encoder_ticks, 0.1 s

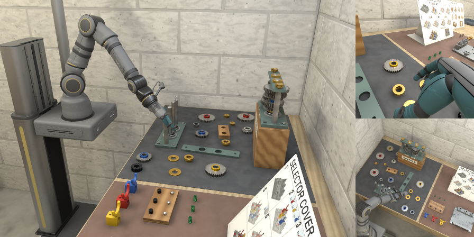R joints -28 19 -40 125 32 -7 37, 532 -98 958, 50 26 -83, 44 -90 -1, 39, tips 13 4 105, 13 74 105, 5 37 62. Torso joints 555. Base. Camera 778 -1159 1478, -19 89 -41, 98 20 0
1733,2259,1591,3471,2411,1972,2464,39,13,4,105,13,74,105,5,37,62,555,0,0,2048

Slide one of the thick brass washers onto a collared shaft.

2111,2238,1896,3488,2050,1916,2666,39,13,4,105,13,74,105,5,37,62,555,0,0,2048
